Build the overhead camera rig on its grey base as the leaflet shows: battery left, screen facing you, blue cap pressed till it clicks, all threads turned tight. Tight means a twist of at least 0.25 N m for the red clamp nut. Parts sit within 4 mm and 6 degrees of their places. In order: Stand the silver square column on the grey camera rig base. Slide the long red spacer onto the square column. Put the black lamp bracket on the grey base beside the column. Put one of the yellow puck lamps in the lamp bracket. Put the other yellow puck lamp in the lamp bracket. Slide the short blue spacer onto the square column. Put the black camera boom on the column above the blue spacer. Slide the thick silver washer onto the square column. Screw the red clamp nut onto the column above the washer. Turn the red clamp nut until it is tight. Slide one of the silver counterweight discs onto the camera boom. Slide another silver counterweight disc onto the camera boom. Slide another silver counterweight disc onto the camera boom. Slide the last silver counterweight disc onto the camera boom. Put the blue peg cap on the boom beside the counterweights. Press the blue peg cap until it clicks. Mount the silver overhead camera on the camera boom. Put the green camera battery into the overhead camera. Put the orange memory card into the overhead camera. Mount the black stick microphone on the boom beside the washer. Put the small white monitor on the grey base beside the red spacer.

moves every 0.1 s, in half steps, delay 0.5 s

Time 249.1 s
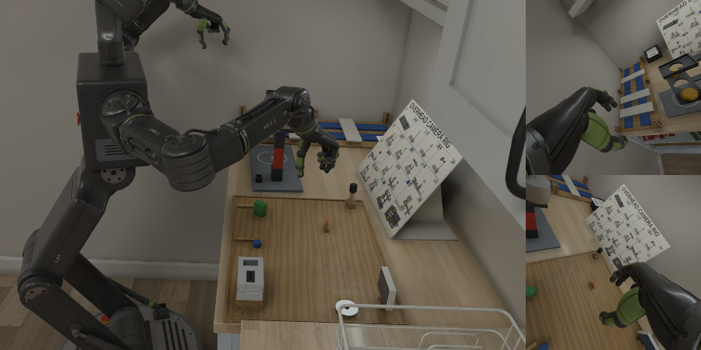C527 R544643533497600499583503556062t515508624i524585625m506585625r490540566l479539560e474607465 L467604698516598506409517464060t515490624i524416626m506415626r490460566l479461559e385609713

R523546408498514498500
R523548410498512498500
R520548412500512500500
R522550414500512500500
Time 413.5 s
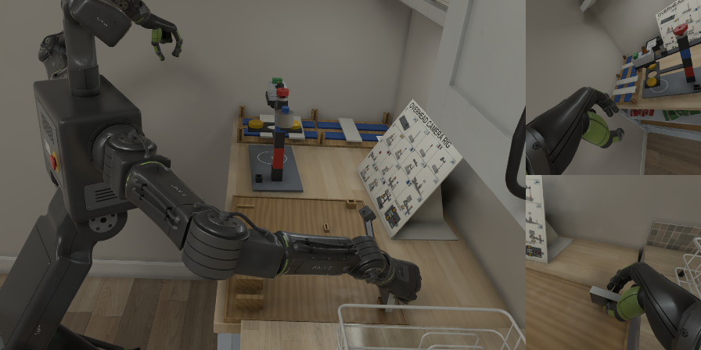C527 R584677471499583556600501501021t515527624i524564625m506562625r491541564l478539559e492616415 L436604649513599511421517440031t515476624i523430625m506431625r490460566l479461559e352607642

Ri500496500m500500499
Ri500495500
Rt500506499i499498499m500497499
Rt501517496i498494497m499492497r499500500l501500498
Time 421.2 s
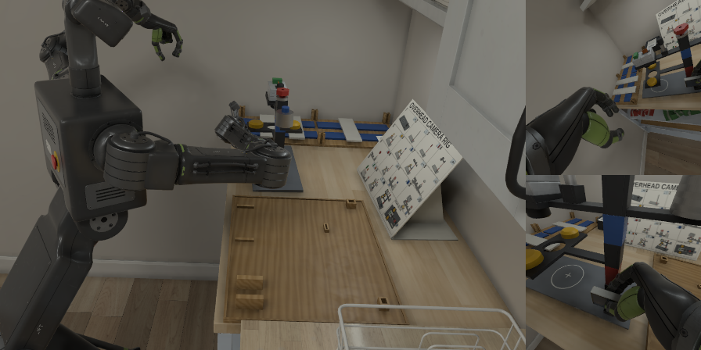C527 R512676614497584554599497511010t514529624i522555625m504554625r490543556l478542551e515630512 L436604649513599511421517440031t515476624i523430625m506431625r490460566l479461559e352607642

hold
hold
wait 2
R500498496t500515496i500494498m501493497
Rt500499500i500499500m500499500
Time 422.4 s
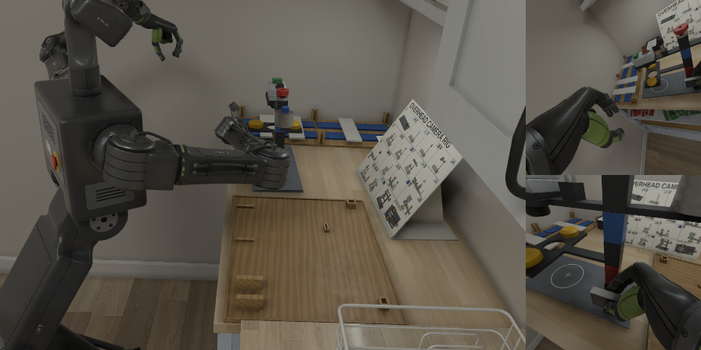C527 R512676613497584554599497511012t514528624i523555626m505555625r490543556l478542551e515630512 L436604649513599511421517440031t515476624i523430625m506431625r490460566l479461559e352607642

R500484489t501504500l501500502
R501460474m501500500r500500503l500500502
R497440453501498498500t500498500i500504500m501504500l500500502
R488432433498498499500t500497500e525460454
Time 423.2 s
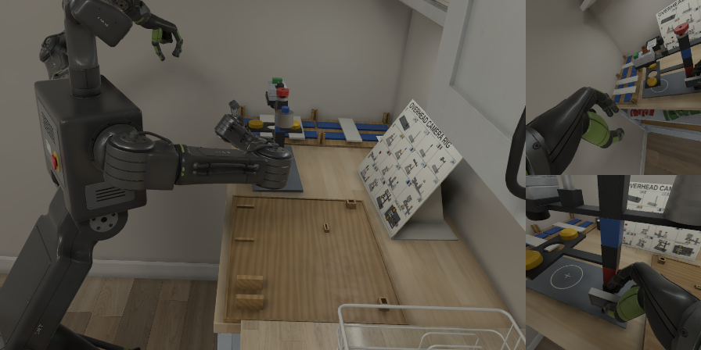C527 R512673611497584554599496511025t515526624i523566626m506567625r490540562l479539556e516629510 L436604649513599511421517440031t515476624i523430625m506431625r490460566l479461559e352607642

R464446409481488498500e510448452 Le500500500
R468442411481488498500e505446454
R475436414481486498500 Le500500500
R484424423479486497500
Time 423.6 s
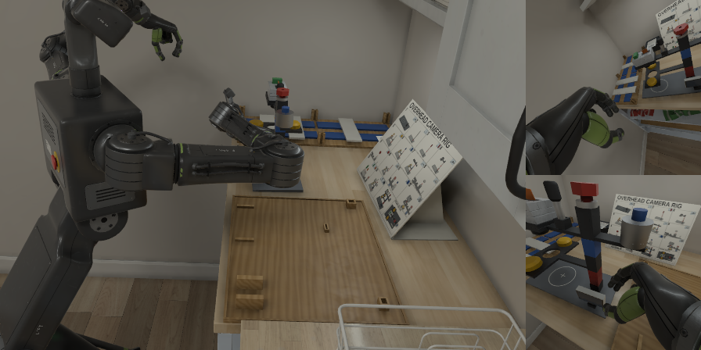C527 R508659595496586551599496514032t515524624i523570626m507571625r490540565l479539559e521621499 L436604649513599511421517440031t515476624i523430625m506431625r490460566l479461559e352607642

R503412444480486495500
R524412476478486495500
R543412512478486495500
R555426544480486495500
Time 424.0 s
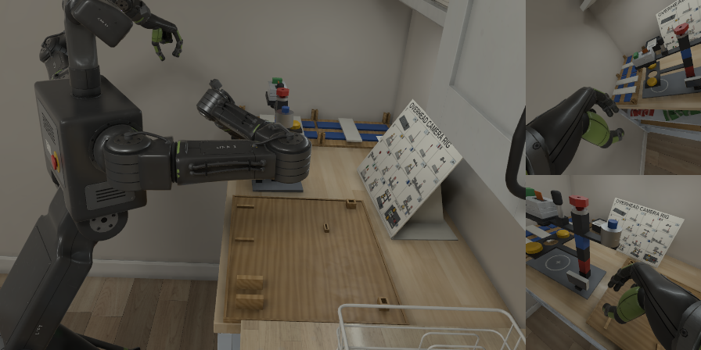C527 R500647573494592539597497524032t515523624i523570626m507571625r490540566l479539560e524608485 L436605649513599511421517440031t515476624i523430625m506431625r490460566l479461559e352608642

R564442564482486496500
R566454573483488494500
R566464578485488493500
R564472581488488492500
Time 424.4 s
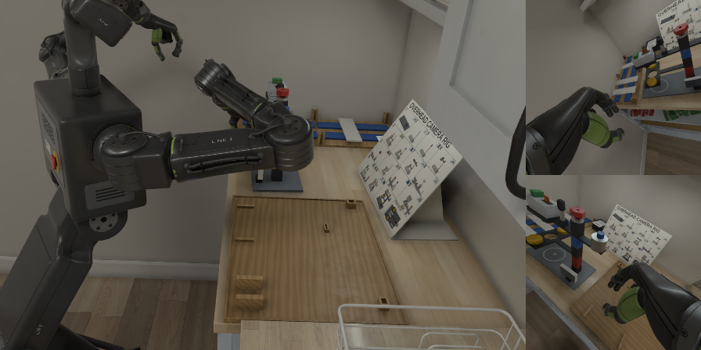C527 R501631564494596526595497532032t515523624i523570626m507571625r490540566l479539560e523599480 L436604649513599511421517440031t515476624i523430625m506431625r490460566l479461559e352607642

R563482581490490493500
R557492578492492494500
R547506562494496493500
R529524539e485506539
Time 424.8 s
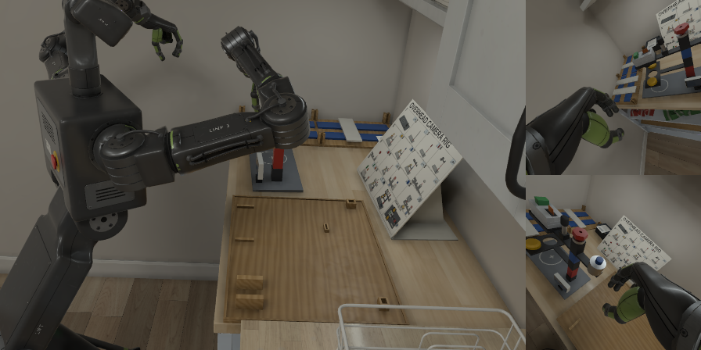C527 R516617578495599509590500543032t515523624i523570626m507571625r490540566l479539560e519591494 L436604649513599511421517440031t515476624i523430625m506431625r490460566l479461559e352607642

R514526517
hold
hold
hold
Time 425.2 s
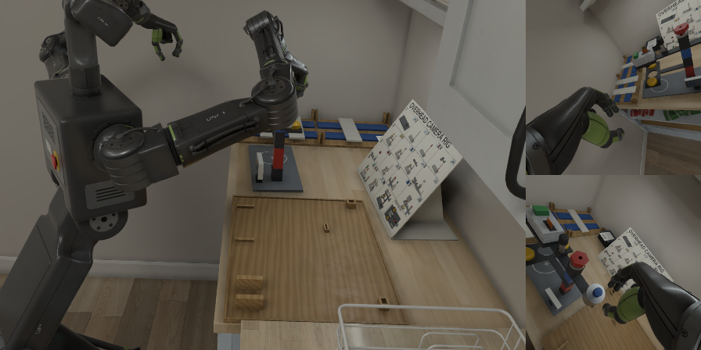C527 R529614596499600500587501550032t515523624i523570626m507571625r490540566l479539560e513589510 L436604649513599511421517440031t515476624i523430625m506431625r490460566l479461559e352607642

R499500497500500500500
R500506500
R500514500
R501520498
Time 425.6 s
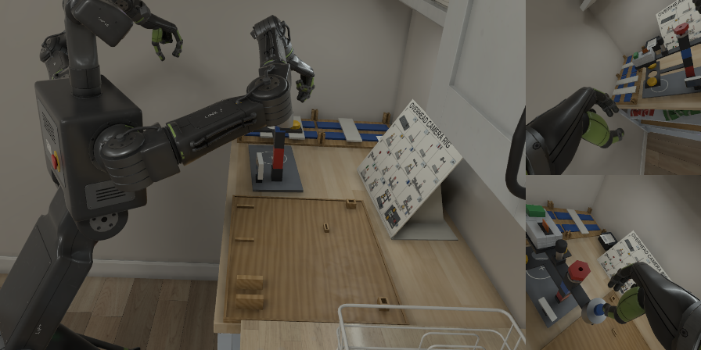C527 R532618600500600500587500550032t515523624i523570626m507571625r490540566l479539560e513590512 L436604649513599511421517440031t515476624i523430625m506431625r490460566l479461559e352607642

R502520495
R501518492
R501524492
R503528493
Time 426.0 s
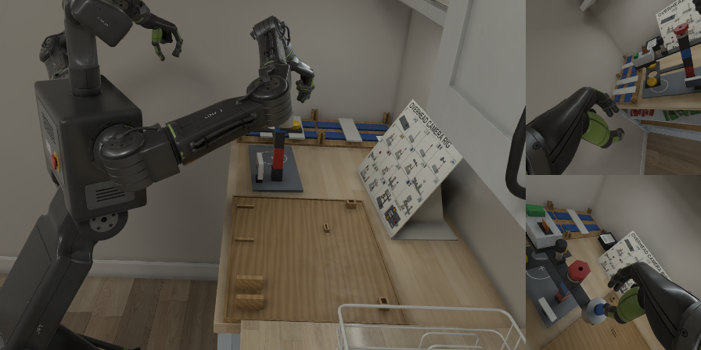C527 R532618600500600500587500550032t515523624i523570626m507571625r490540566l479539560e513591512 L436604649513599511421517440031t515476624i523430625m506431625r490460566l479461559e352607642

R506534492
R508536493t501499501
Rt501498502
Rt500497502
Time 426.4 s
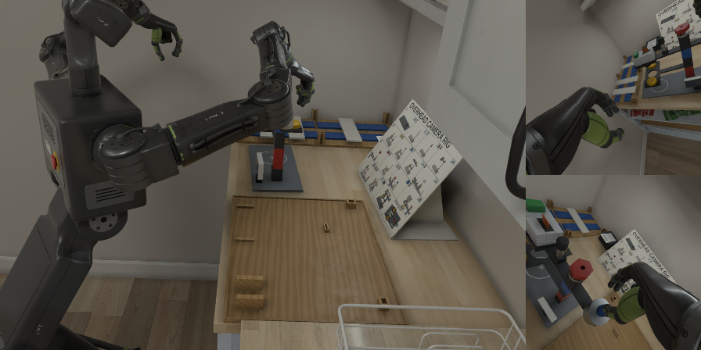C527 R532621599500600501587499550032t514523624i523570626m507571625r490540566l479539560e514593511 L435604649513599511421517440031t515476624i523430625m506431625r490460566l479461559e352607642

hold
Rt498496502
hold
Rt498496502
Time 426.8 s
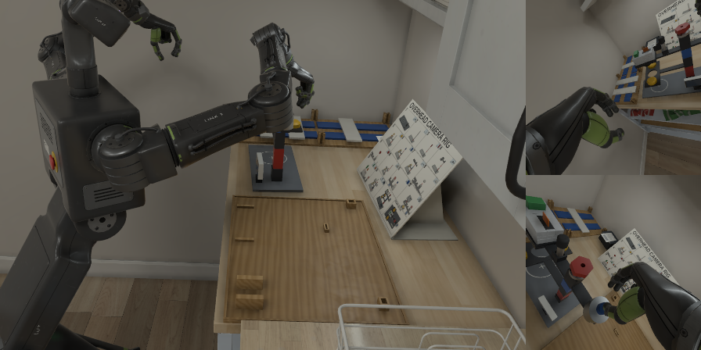C527 R532622598500600501587500550030t516525623i523570626m507571625r490540566l479539560e515593510 L435604649513599511422517440031t515476624i523430625m506431625r490460566l479461559e352607642

R504530500t498496502
R504524500t497495501
R502518501t497495501
R500514500
R500510500
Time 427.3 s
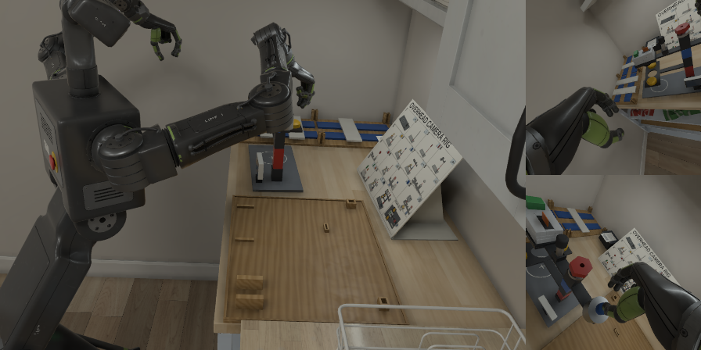C527 R533622598499600502587500550031t516525624i523570626m507571625r490540566l479539560e515594510 L435604649513599511422517440031t515476624i523430625m506431625r490460566l479461559e352607642

R499508497
R499506497
R498504499t499497500
R498502499
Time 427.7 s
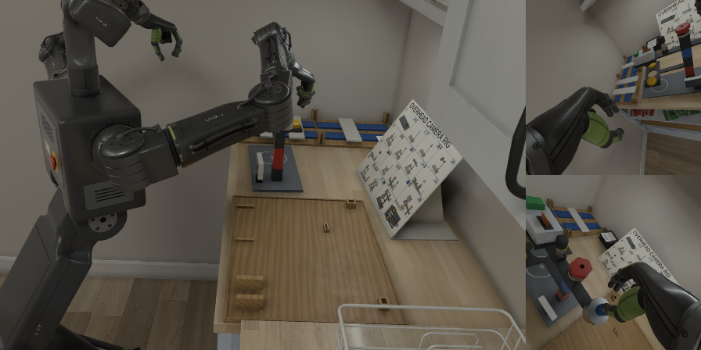C527 R533622599499600501587501550032t515524625i523570626m507571625r490540566l479539560e514593510 L436604649513599511421517440031t515476624i523430625m506431625r490460566l479461559e352607642

R498500499
R498496499t500498500
R497494497
R498480495
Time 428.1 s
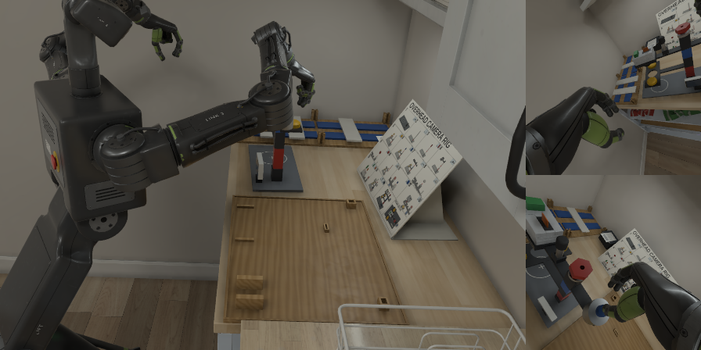C527 R533621599499600500587500550033t514522625i523570626m507571625r490540566l479539560e514593511 L436604649513599511421517440031t515476624i523430625m506431625r490460566l479461559e352607642

R496460494t500499499
R485448480t501501499e493468492
R468448455t501502500
R457458435t501502500
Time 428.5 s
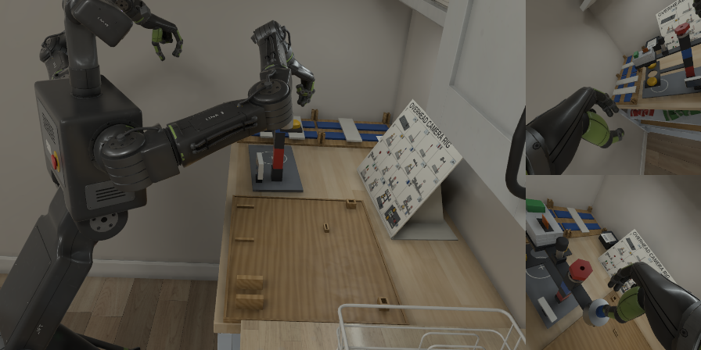C527 R533621600500600500587500550034t514522625i523570626m507571625r490540566l479539560e513593512 L436604649513599511421517440031t515476624i523430625m506431625r490460566l479461559e352607642

R455472429
R458482437t500501500
R465486451
R476490470
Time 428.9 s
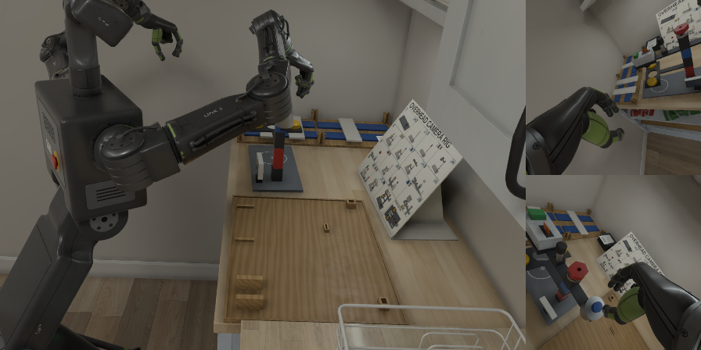C527 R529612596500600500587500550034t515522624i523570626m507571625r490540566l479539560e513587508 L436604649513599511421517440031t515476624i523430625m506431625r490460566l479461559e352607642

R489494484
hold
R502498496500500500500
hold
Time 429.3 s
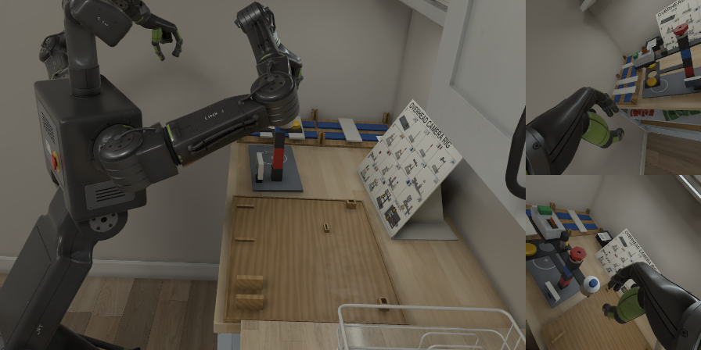C527 R521607584501600501587499550033t515523624i523570626m507571625r490540566l479539560e515585500 L436604649513599511421517440031t515476624i523430625m506431625r490460566l479461559e352607642

hold
hold
hold
hold
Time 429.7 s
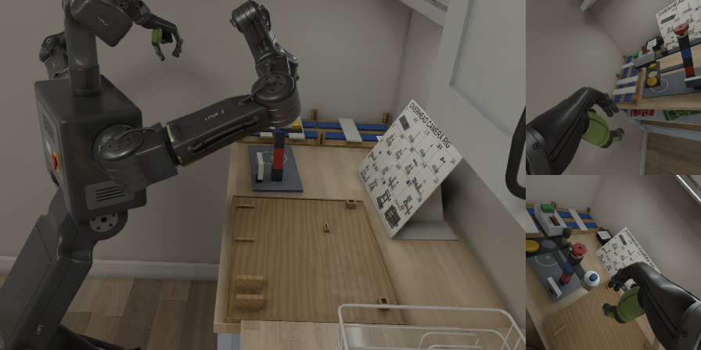C527 R519607582500600500587500550032t515523624i523570626m507571625r490540566l479539560e516585498 L436604649513599511421517440031t515476624i523430625m506431625r490460566l479461559e352607642

hold
hold
hold
hold
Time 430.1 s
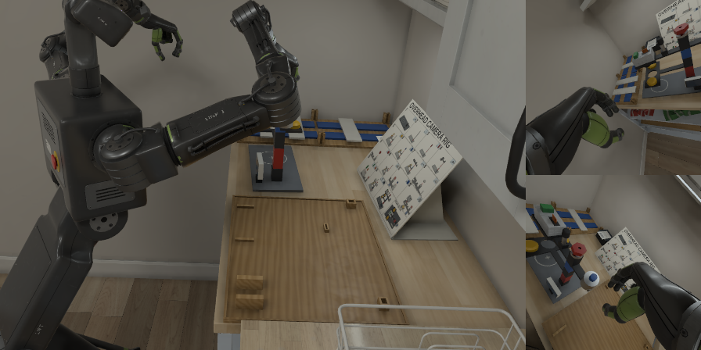C527 R519607581500600500587500550032t515523624i523570626m507571625r490540566l479539560e516585498 L436604649513599511421517440031t515476624i523430625m506431625r490460566l479461559e352607642

hold
hold
hold
hold
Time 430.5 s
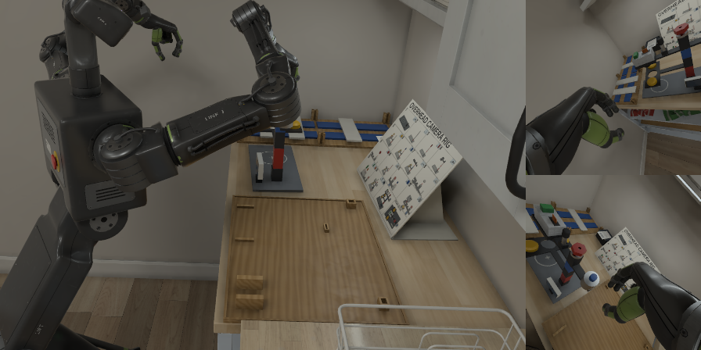C527 R519607581500600500587500550032t515523624i523570626m507571625r490540566l479539560e516585498 L436604649513599511421517440031t515476624i523430625m506431625r490460566l479461559e352607642

done
